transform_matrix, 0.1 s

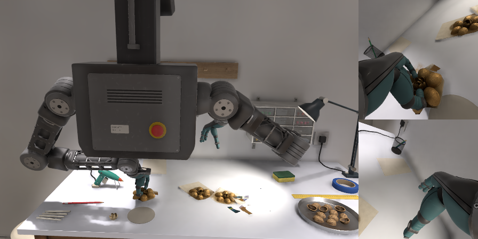R 487 -258 945, 1 0 -100, 76 64 1, 96, tips 15 -12 123, 21 106 124, 4 106 125, -13 107 122. L 237 43 797, 0 0 -100, -98 20 0, 18, tips 16 -23 107, 18 -67 107, 7 -45 62, -10 -44 55. Base. Camera -762 -145 1395, 97 4 -25, 4 -100 2
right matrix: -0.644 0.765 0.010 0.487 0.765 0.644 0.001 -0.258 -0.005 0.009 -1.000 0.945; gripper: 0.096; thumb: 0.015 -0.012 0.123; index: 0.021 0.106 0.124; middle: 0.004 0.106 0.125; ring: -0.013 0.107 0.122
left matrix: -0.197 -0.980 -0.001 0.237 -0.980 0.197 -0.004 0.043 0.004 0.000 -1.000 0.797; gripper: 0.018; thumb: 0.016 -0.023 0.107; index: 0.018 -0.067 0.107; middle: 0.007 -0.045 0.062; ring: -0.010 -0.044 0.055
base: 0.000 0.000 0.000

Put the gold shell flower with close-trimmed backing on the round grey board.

right matrix: -0.644 0.765 0.010 0.487 0.765 0.644 0.001 -0.258 -0.006 0.008 -1.000 0.945
left matrix: -0.198 -0.980 -0.004 0.185 -0.980 0.198 -0.002 0.043 0.003 0.004 -1.000 0.793; gripper: 0.003; thumb: 0.015 -0.027 0.104; index: 0.019 -0.059 0.104
